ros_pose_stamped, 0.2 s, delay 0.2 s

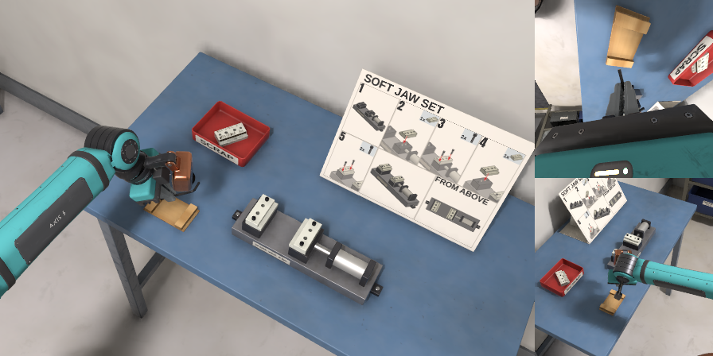R 619 -2 123, 32 -27 -91, 83 55 13, 4. Camera 124 -525 1240, 49 27 -83, 55 -83 5
pose: {position: {x: 0.6194, y: -0.0024, z: 0.1230}, orientation: {x: 0.474, y: 0.854, z: -0.042, w: 0.211}}
gripper: {position: 0.0041}

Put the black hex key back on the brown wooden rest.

pose: {position: {x: 0.6186, y: 0.0312, z: 0.0683}, orientation: {x: 0.612, y: 0.753, z: 0.153, w: 0.186}}
gripper: {position: 0.0001}
